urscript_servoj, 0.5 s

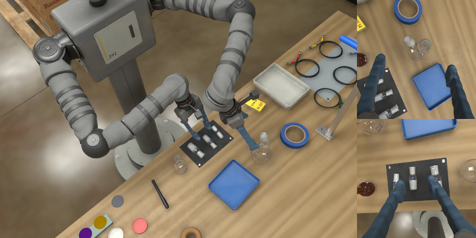R joints 74 15 -85 109 -164 110 53, 498 55 111, 39 10 -91, 8 -99 -7, 46. L joints 97 22 -101 85 -144 112 88, 648 151 193, 31 32 -90, 86 -51 11, 124. Camera 994 -333 1235, -46 27 -85, 63 77 -10
servoj([1.2849, 0.2543, -1.4921, 1.9027, -2.8594, 1.9214, 0.9189]) # right
rq_move(161) # right
servoj([1.6966, 0.3782, -1.7572, 1.4793, -2.5125, 1.9500, 1.5294]) # left
rq_move(0) # left

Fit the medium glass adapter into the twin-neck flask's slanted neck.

servoj([1.3545, 0.1148, -1.6397, 1.7308, -2.8017, 1.8778, 1.0552]) # right
servoj([1.6328, 0.2512, -1.7846, 1.2379, -2.5023, 1.9440, 1.5412]) # left
